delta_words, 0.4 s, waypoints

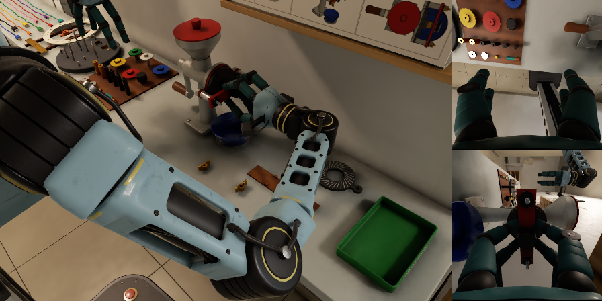R -17 446 659, -69 0 72, 0 -100 0, 19, tips 19 -17 131, 19 18 131, -19 18 131, -19 -17 131. L -334 373 832, 0 100 0, 76 0 -65, 112, tips 19 66 131, 19 -66 131, -19 -66 131, -19 66 131. Base. Camera 595, -6 69 72, 100 8 0

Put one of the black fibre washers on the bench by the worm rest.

R right 6 near 5 close 14t500510497i500484494m500485494r500515494 L tipaway 0 B500500500
